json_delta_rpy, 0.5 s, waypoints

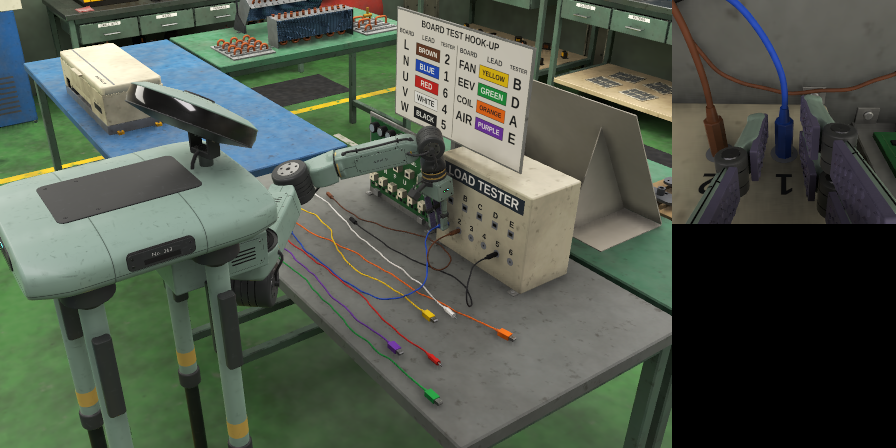R 834 78 940, 19 0 -98, 0 100 0, 22. Base. Camera -327 -1225 1900, 47 74 -49, 84 -54 -2

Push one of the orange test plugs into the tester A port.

{"arm": {"position": {"x": -41.1, "y": -19.3, "z": 23.2}, "rotation": {"roll": 0.0, "pitch": 0.0, "yaw": -4.4}, "grip": 0.25}}
